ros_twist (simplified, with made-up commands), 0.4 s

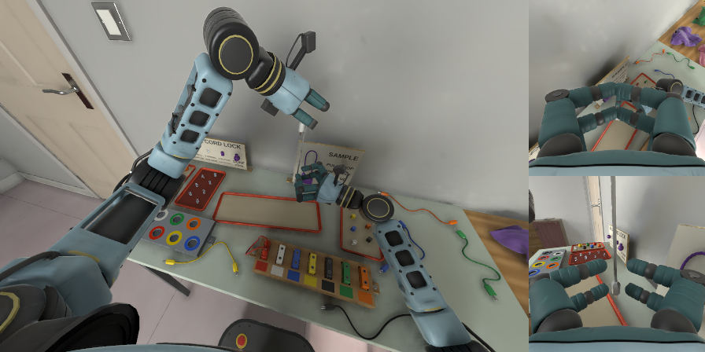R 519 11 138, 38 92 -3, 92 -38 0, 21, tips 19 -18 109, 19 19 109, -19 18 109, -19 -18 109. L 523 -2 332, 51 -60 -62, -77 -64 -1, 0, tips 19 3 109, 19 -6 111, -19 -5 110, -19 6 110. Base. Camera 131 18 513, 69 16 -71, 22 -97 0

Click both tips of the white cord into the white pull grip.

right_twist: {linear: {x: 0.007, y: 0.013, z: 0.017}, angular: {x: 0.00, y: 0.00, z: 0.00}}
right_gripper: {position: 0.021}
right_thumb: {thumb_x: 0.000, thumb_y: 0.000, thumb_z: 0.000}
right_index: {index_x: 0.000, index_y: 0.000, index_z: 0.000}
right_middle: {middle_x: 0.000, middle_y: 0.000, middle_z: 0.000}
right_ring: {ring_x: 0.000, ring_y: 0.000, ring_z: 0.000}
left_twist: {linear: {x: 0.000, y: 0.000, z: 0.000}, angular: {x: 0.00, y: 0.00, z: 0.00}}
left_gripper: {position: 0.000}
left_thumb: {thumb_x: 0.000, thumb_y: 0.000, thumb_z: 0.000}
left_index: {index_x: 0.000, index_y: 0.000, index_z: 0.000}
left_middle: {middle_x: 0.000, middle_y: 0.000, middle_z: 0.000}
left_ring: {ring_x: 0.000, ring_y: 0.000, ring_z: 0.000}
cmd_vel: {linear: {x: 0.000, y: 0.000}, angular: {z: 0.000}}
